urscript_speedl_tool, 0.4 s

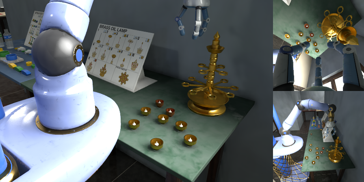R 203 177 834, -3 100 -2, 86 1 -51, 56, tips 0 -36 146, 31 18 146, -31 18 146. Base. Camera 500, 0 44 90, 100 0 0

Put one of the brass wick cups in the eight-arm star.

speedl(in_tool([-0.101, -0.125, 0.197, -0.02, -0.20, -1.38]), a=5)
rq_move(155)
set_thumb([0.000, 0.000, 0.000])
set_index([0.000, 0.000, 0.000])
set_middle([0.000, 0.000, 0.000])
set_base([0.000, 0.000, 0.000])
